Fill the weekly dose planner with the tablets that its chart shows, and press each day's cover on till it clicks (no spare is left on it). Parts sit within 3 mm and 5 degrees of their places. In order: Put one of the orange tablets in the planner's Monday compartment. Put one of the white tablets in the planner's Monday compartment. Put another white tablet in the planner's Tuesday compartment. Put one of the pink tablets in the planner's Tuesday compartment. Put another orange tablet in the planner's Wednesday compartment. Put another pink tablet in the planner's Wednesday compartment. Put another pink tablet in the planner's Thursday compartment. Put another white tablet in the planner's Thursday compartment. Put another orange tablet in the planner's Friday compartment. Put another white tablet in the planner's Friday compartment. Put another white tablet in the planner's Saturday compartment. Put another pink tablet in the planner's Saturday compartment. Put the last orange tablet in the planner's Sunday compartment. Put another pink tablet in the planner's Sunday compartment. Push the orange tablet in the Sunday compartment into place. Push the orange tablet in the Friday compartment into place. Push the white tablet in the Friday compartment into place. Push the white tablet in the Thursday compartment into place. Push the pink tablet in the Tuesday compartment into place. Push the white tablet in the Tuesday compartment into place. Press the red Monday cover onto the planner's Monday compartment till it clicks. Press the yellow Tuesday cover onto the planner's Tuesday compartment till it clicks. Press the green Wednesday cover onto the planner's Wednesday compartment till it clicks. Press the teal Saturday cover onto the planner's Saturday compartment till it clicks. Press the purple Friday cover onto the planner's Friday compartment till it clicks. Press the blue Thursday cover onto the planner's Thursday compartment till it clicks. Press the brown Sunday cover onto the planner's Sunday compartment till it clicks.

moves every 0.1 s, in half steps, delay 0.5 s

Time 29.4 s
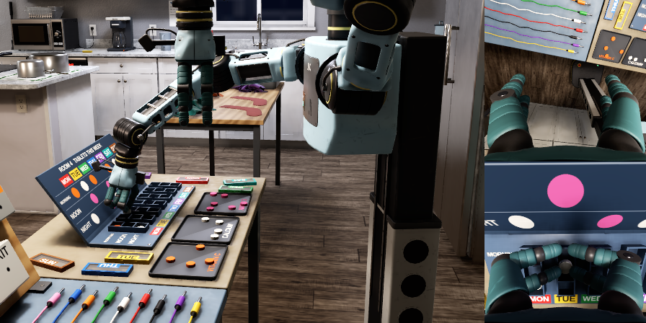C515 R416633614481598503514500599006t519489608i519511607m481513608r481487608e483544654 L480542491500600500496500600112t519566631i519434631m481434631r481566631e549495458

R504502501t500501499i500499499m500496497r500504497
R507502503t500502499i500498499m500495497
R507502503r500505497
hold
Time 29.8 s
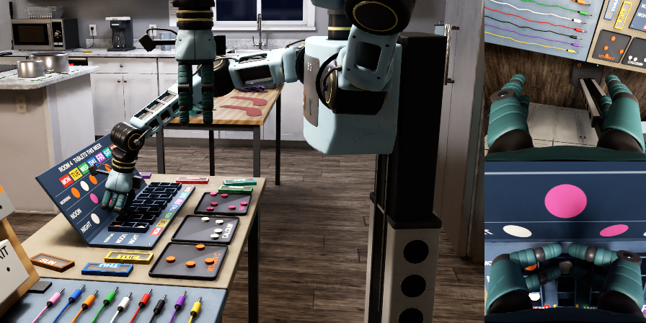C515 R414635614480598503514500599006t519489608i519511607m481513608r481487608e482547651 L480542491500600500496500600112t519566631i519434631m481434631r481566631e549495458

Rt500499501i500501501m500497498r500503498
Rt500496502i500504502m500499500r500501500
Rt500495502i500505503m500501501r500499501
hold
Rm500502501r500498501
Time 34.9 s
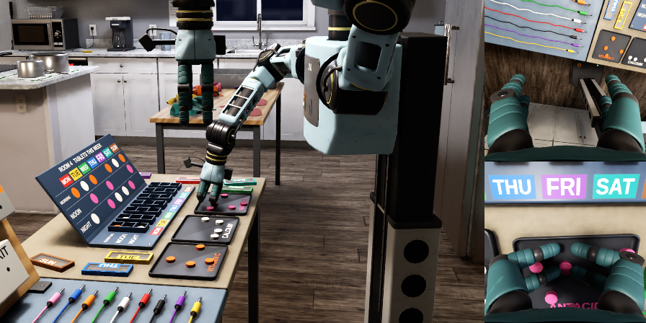C515 R473641650480598503514500599012t519486609i519514609m481514609r481486609e525543696 L480542492500600500496500600112t519566631i519434631m481434631r481566631e548495458

R500478498
R490468490
R475462481
R449460462
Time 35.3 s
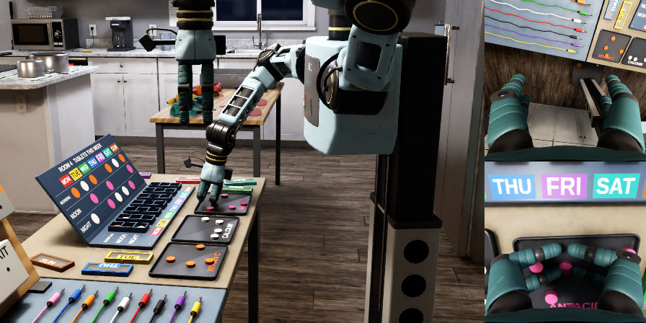C515 R473641650480598503514500599006t519488608i519511607m481513608r481487608e525543696 L480542492500600500496500600112t519566631i519434631m481434631r481566631e548495458

R425458445
R410466432
R404474426
R404484425
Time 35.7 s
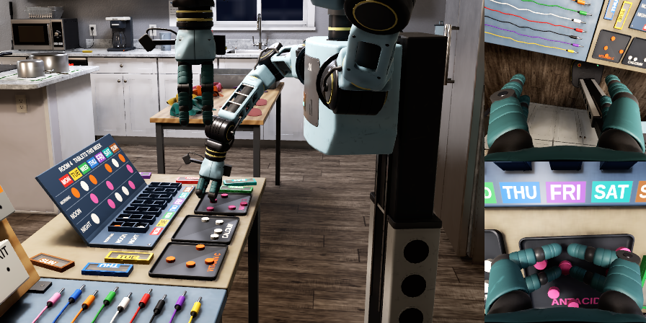C515 R472637649479598503514500599006t519488608i519510607m481513609r481487609e526542696 L480542492500600500496500600112t519566631i519434631m481434631r481566631e548495458

R404488425
R404496425e413504419
R402502427
R402510427
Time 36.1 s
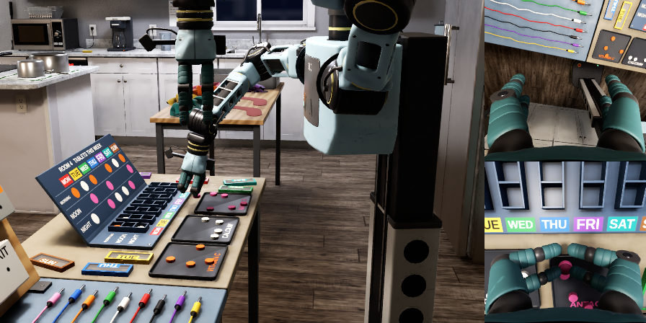C515 R459631640480598503514500599006t519488608i519510607m481513609r481487609e515541692 L480542492500600500496500600112t519566631i519434631m481434631r481566631e548495458

R405516430
R422520441
R441522455
R468522476
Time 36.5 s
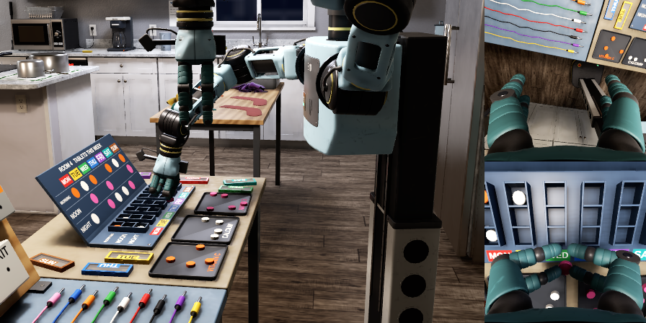C515 R441629627480598503514500599006t519488608i519510607m481513609r481487609e499542680 L480542492500600500496500600112t519566631i519434631m481434631r481566631e549495458

R488522490
R498514502
hold
hold
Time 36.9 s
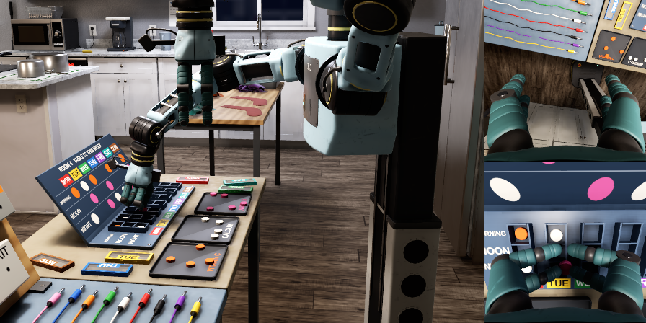C515 R426632615481598503514499599006t519488608i519510607m481513609r481487609e487545663 L480542491500600500496500600112t519566631i519434631m481434631r481566631e549495458

hold
hold
R502500502
hold
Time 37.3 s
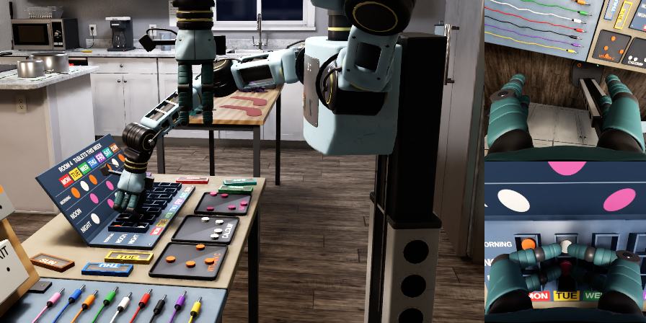C515 R422635613480598503514500599006t519488608i519510607m481513609r481487609e485548658 L480542491500600500496500600112t519566631i519434631m481434631r481566631e549495458

hold
R502500502
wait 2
R500500502t500501499i500499499m500495497r500505497
hold
R500500502i500501500m500496498r500504498
Rt500498502i500503502m500499500r500501500
Rt500496502i500505502m500501500r500499500
R502498502t500495501i500505502m500503500r500497500
R502488502t500497500
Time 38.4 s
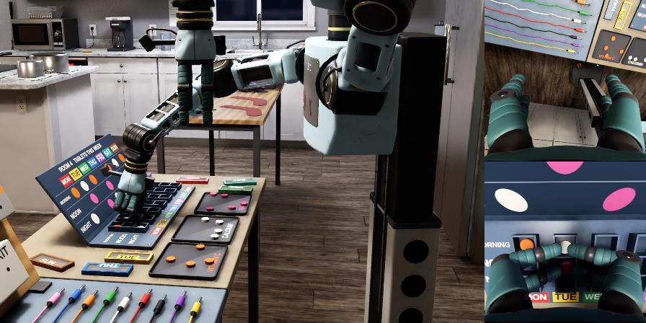C515 R422636613480598503514500599005t519489607i519510607m481513609r481487609e485549658 L480542491500600500496500600112t519566631i519434631m481434631r481566631e549495458

R504478499t500495500i500505501m500505500r500495500
R511472483
R523474464
R537478435
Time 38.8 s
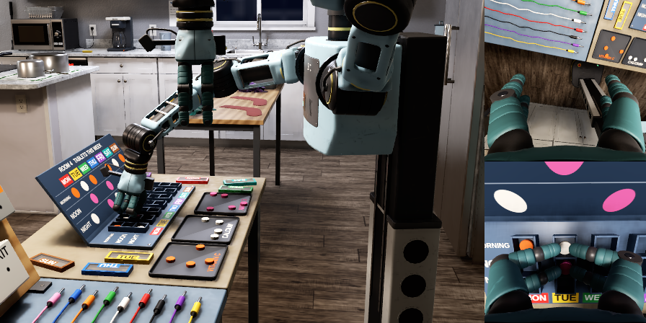C515 R422636613480598503514500599010t519486609i519513608m481514609r481487609e485549658 L480542491500600500496500600112t519566631i519434631m481434631r481566631e549495458

R550482409i500501500
R559486393
R562490388e482492445
R562494388
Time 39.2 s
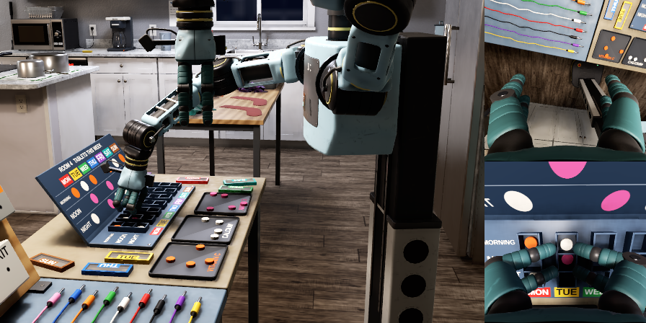C515 R423633613480598503514500599020t519482609i519517609m481518609r481482609e485547658 L480542491500600500496500600112t519566631i519434631m481434631r481566631e549495458

R562498390
R562502390
R562506390
R560512391
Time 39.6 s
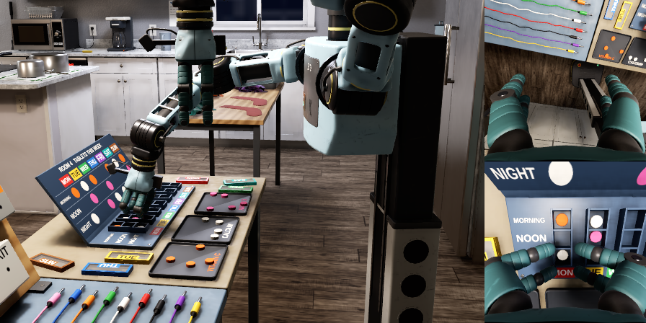C515 R431630596479598503514500599022t519481609i519519609m481519609r481481609e483546654 L480542491500600500496500600112t519566631i519434631m481434631r481566631e549495458

R559518395
R551524413
R537524435
R523518464
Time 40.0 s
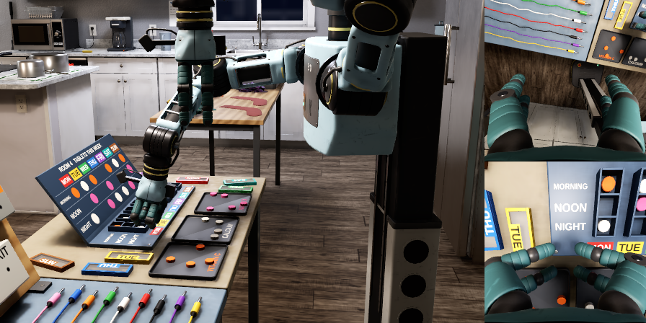C515 R442630576480598504514499599022t519481609i519519609m481519609r481481609e480546642 L480542491500600500496500600112t519566631i519434631m481434631r481566631e549495458

hold
hold
hold
hold
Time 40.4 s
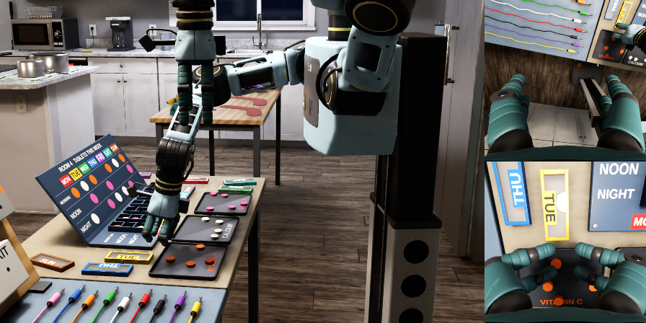C515 R451633559480598504514499599022t519481609i519519609m481519609r481481609e480550627 L480542491500600500496500600112t519566631i519434631m481434631r481566631e549495458

R500510502
R500522502
R500528502
R500526502t500505500i500495500m500495500r500505500
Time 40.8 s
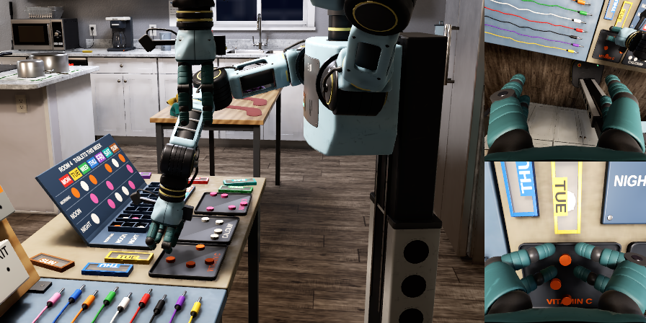C515 R453635556480598503514500599022t519481609i519519609m481519609r481481609e481552623 L480542491500600500496500600112t519566631i519434631m481434631r481566631e549495458

R500518502
R500512502t500505500i500495500m500495500r500505500
Rt500501500i500499500m500499500r500501500
R502502502t500502499i500497498m500497498r500503498
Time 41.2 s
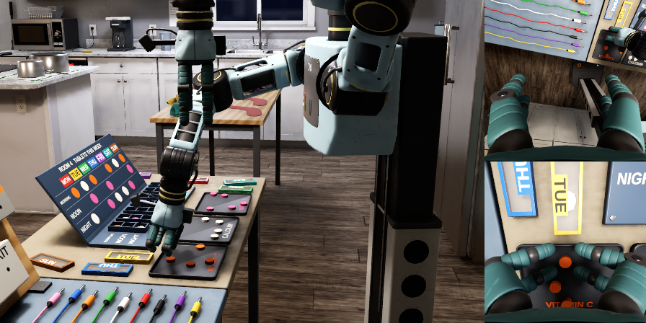C515 R453637555480598503514500599022t519481609i519519609m481519609r481481609e481553622 L480542491500600500496500600112t519566631i519434631m481434631r481566631e549495458

R502500502i500496498m500496498r500504498
Rt500502499i500496498
hold
R500498502
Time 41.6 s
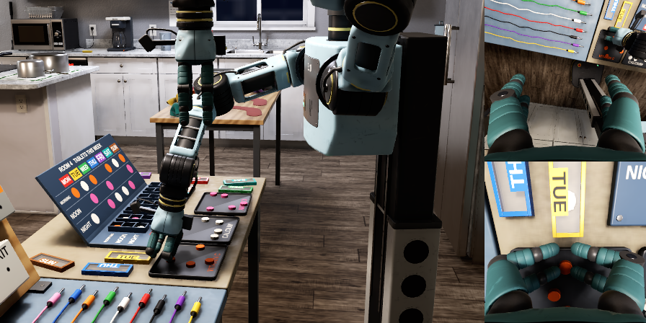C515 R452641556480598503514500599012t519486609i519514609m481514609r481486609e482555621 L480542491500600500496500600112t519566631i519434631m481434631r481566631e549495458

R500490502
R501478504
R494468518
R484462538
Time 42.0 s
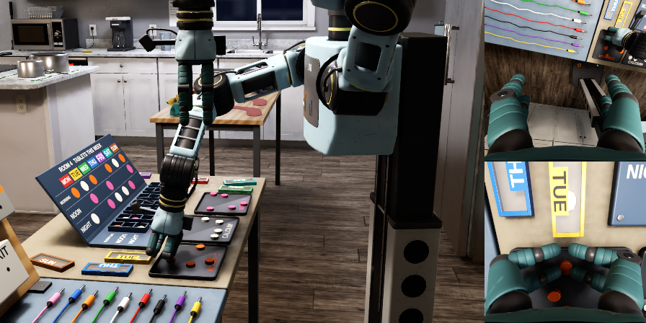C515 R452641555480598503514500599007t519488608i519511607m481513608r481487608e482555621 L480542491500600500496500600112t519566631i519434631m481434631r481566631e549495458

R468460570
R456462598
R445468616
R442476621
R441482623
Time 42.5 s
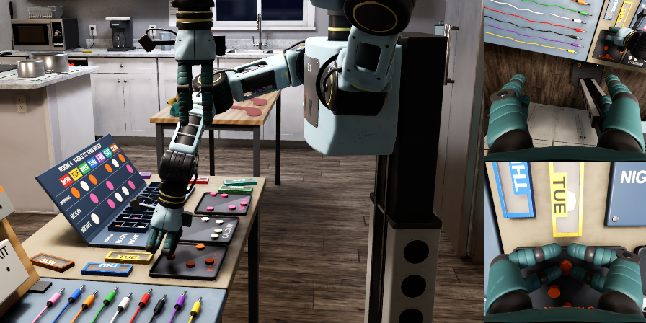C515 R452638556480598503514500599006t519488608i519510607m481513608r481487608e481553623 L480542491500600500496500600112t519566631i519434631m481434631r481566631e549495458

R443488623
R441492623
R441496623
R441502623
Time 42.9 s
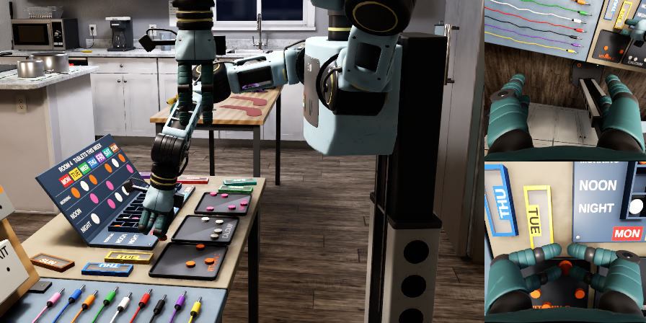C515 R445631571480598503514500599006t519488608i519510607m481513608r481487608e480548636 L480542491500600500496500600112t519566631i519434631m481434631r481566631e549495458

R441506623
R441512623
R444514619e512504526
R452518600
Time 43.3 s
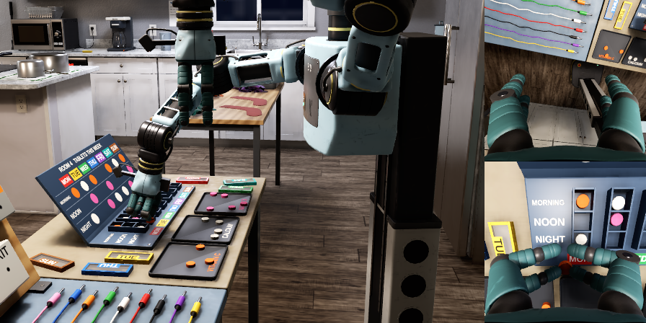C515 R434629592480598503514500599006t519488608i519510607m481513608r481487608e482546651 L480542491500600500496500600112t519566631i519434631m481434631r481566631e549495458

R465520575
R481522545
R494520520
R499512506
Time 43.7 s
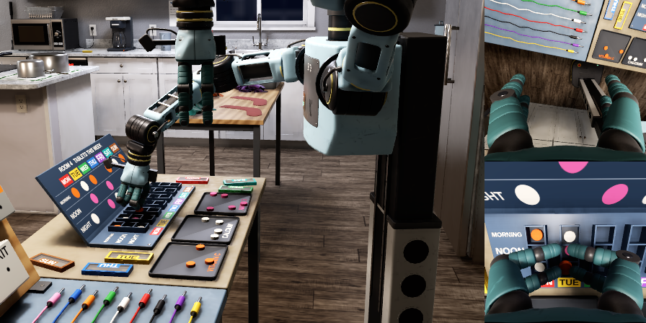C515 R424630613480598503514500599006t519488608i519510607m481513608r481487608e486546661 L480542491500600500496500600112t519566631i519434631m481434631r481566631e549495458

hold
hold
R504500499
hold
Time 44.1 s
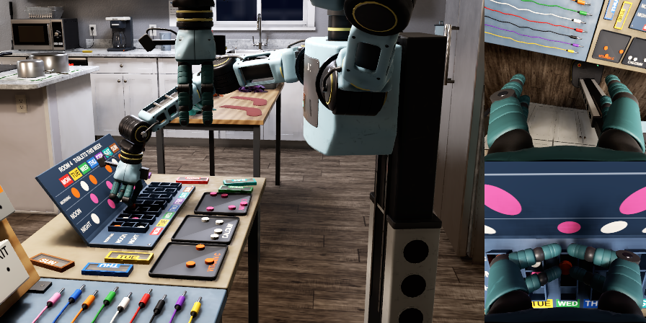C515 R417634628480598503514500599006t519488608i519510607m481513608r481487608e487547663 L480542492500600500496500600112t519566631i519434631m481434631r481566631e549495458

hold
hold
Rt500501499i500499499m500496497r500504497
R500500500t500502499i500498499m500495497r500505497
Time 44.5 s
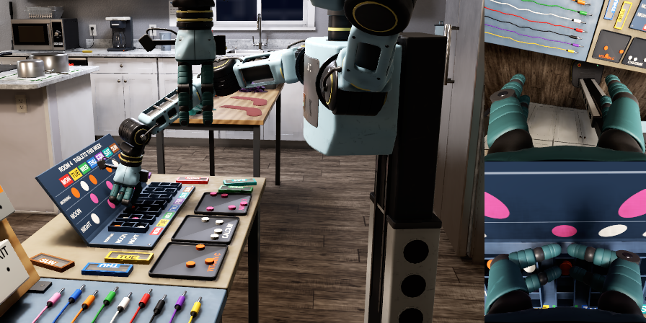C515 R416635629480598503514500599006t519488608i519510607m481513608r481487608e487548662 L480542491500600500496500600112t519566631i519434631m481434631r481566631e549495458

Rt500501500i500499500m500496498r500504498
Rt500498502i500503502m500499500r500501500
Rt500496502i500505503m500501501r500499501
R502496502t500495501i500507502m500503500r500497500
R502488502i500505501m500503500r500497500
R507478503500502500500t500495500i500506500m500505500r500495500
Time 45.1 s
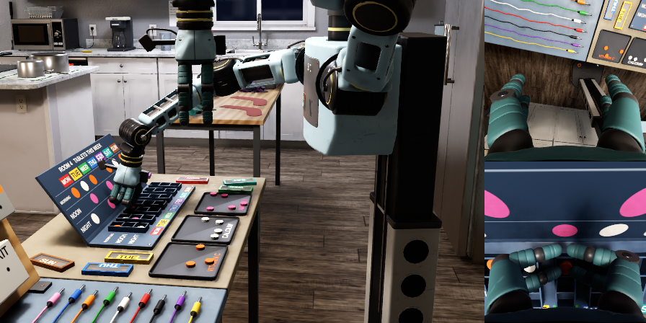C515 R416636629480598503514500599004t519489607i519509606m481513608r481487608e487548662 L480542491500600500496500600112t519566631i519434631m481434631r481566631e549495458

R524474505500508500500i500504500
R546472513500516500500
R580476522500528500500
R609480530500538500500
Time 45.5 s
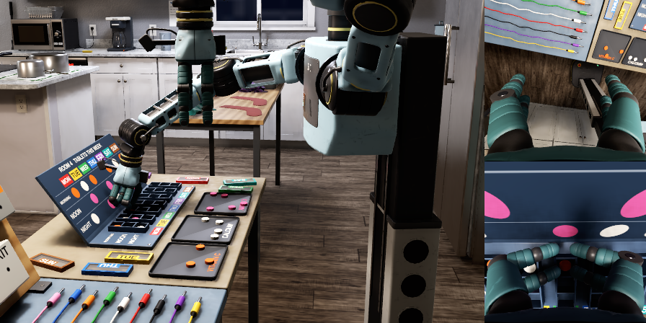C515 R416635629480598503514500599013t519485609i519514609m481515609r481485609e487548662 L480542491500600500496500600112t519566631i519434631m481434631r481566631e549495458

R626486534500544500500
R632492535500546498500
R634498534500548498500
R634506533500548498500
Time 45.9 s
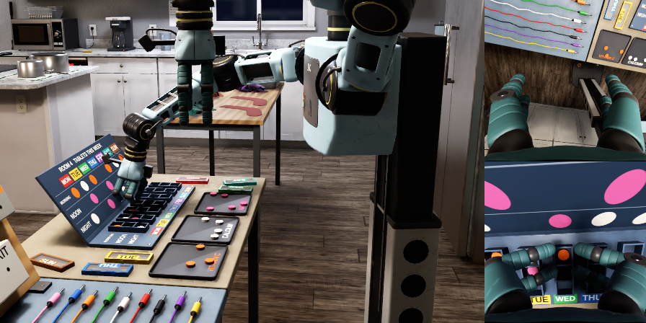C515 R421631630480598505520500598022t519481609i519519609m481519609r481481609e489546666 L480542491500600500496500600112t519566631i519434631m481434631r481566631e549495458

R632514533500548498500e562500548
R628520532500544498500
R608526526500538498500
R582528519500530498500
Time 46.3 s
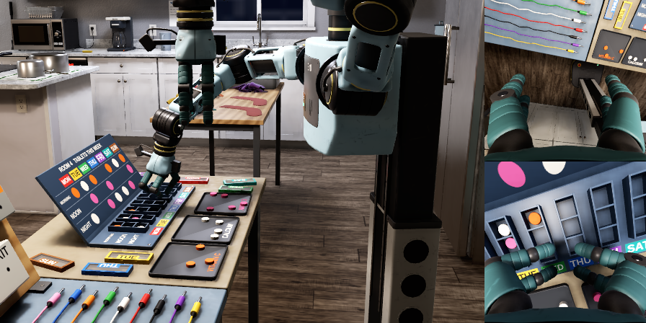C515 R442629635480598509544500590022t519481609i519519609m481519609r481481609e499542679 L480542492500600500496500600112t519566631i519434631m481434631r481566631e549495458

R547520510500518498500
hold
hold
hold
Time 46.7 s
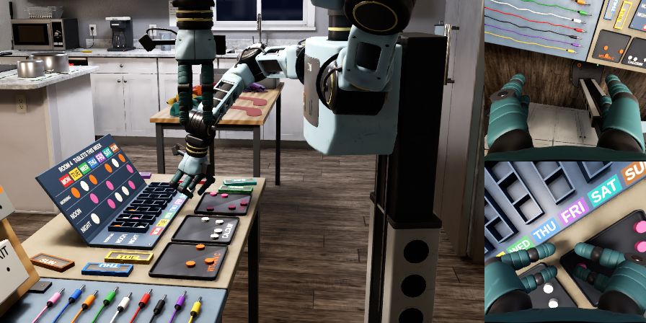C515 R464631641484598514567501574022t519481609i519519609m481519609r481481609e510542689 L480542492500600500496500600112t519566631i519434631m481434631r481566631e549495458

hold
R504512499
R504524499
R504530499
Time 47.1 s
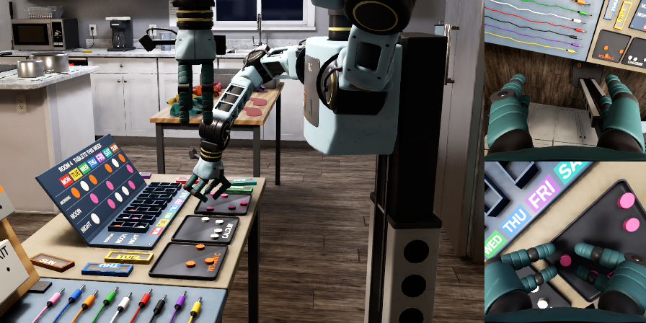C515 R472635643486598515574501567022t519481609i519519609m481519609r481481609e515544691 L480542492500600500496500600112t519566631i519434631m481434631r481566631e548495458

R502528500t500505500i500495500m500495500r500505500
R500520502
R502512500t500505500i500495500m500495500r500505500
R500506500500500500500t500501500i500499500m500499500r500501500
R502502500t500501499i500497498m500497498r500503498
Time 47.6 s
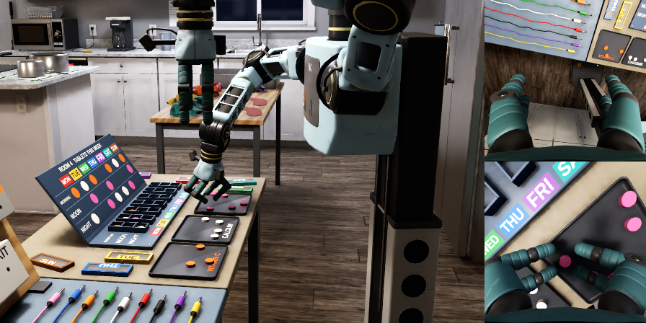C515 R473636643486598515574500567022t519481609i519519609m481519609r481481609e515544691 L480542492500600500496500600112t519566631i519434631m481434631r481566631e548495458

Rt500502499i500497498m500496498r500504498
Ri500496498m500496498
Ri500498499
R502498500
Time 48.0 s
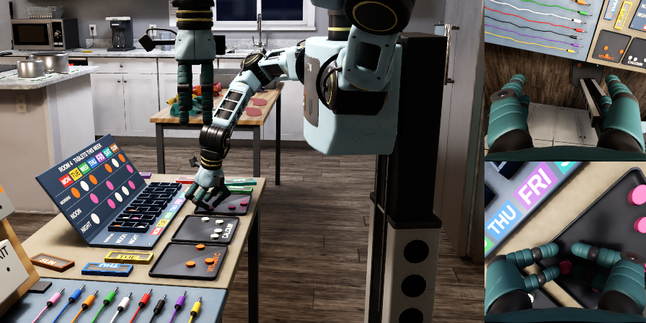C515 R472641643486598515574500567013t519486609i519515609m481515609r481486609e513546690 L480542492500600500496500600112t519566631i519434631m481434631r481566631e549495458

R502490500
R498478500
R487464495500490500500
R471456488500480500500
R440452476500464500500
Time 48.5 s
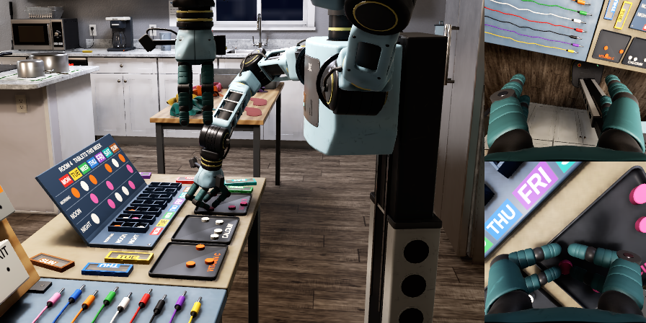C515 R472641643486598515574500567007t519488608i519511607m481514608r481487608e513546690 L480542491500600500496500600112t519566631i519434631m481434631r481566631e548495458

R410454464500454500500e453478473
R390466454500446500500e435482457
R381480452500444502500e429488446
R381496450500442502500
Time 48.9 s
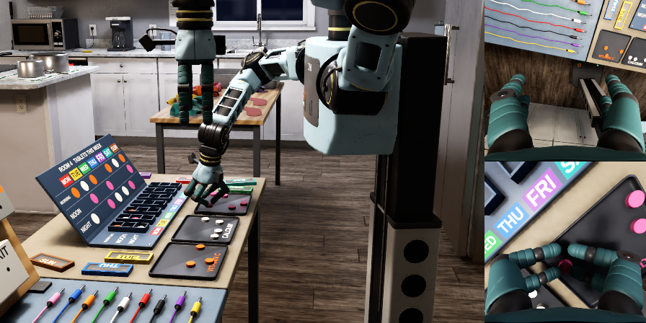C515 R471637642486598515572500569007t519488608i519511607m481513608r481487608e514545690 L480542492500600500496500600112t519566631i519434631m481434631r481566631e548495458

R383508452500444502500
R403518458498452502500
R428524469498462502500
R459526482498478502500
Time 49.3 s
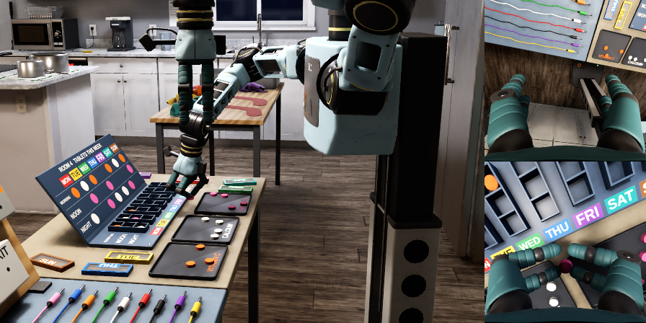C515 R456630636483598511551499586007t519488608i519511607m481513608r481487609e507542686 L480542492500600500496500600112t519566631i519434631m481434631r481566631e548495458

R485524495
R500516500
hold
R502502502
